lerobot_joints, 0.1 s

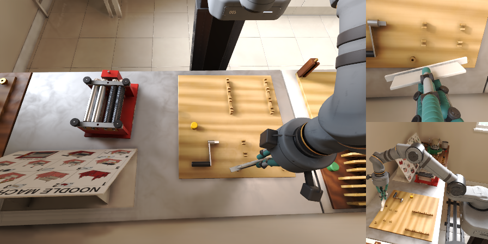R joints -6 8 50 67 -20 73 115, 689 7 131, 2 0 -100, -69 72 -1, 12. Torso joints 767. Base. Camera 763 -239 632, -37 3 -93, 3 100 2
{"j1.pos": -6.3, "j2.pos": 7.7, "j3.pos": 50.2, "j4.pos": 66.9, "j5.pos": -20.0, "j6.pos": 72.6, "j7.pos": 114.9, "grip.pos": 9, "t1.pos": 766.7, "forward.pos": 0.0, "left.pos": 0.0, "turn_left.pos": 0.0}

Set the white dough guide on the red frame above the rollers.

{"j1.pos": -2.7, "j2.pos": 9.0, "j3.pos": 45.8, "j4.pos": 74.4, "j5.pos": -19.1, "j6.pos": 69.4, "j7.pos": 104.1, "grip.pos": 5, "t1.pos": 766.7, "forward.pos": 0.0, "left.pos": 0.0, "turn_left.pos": 0.0}
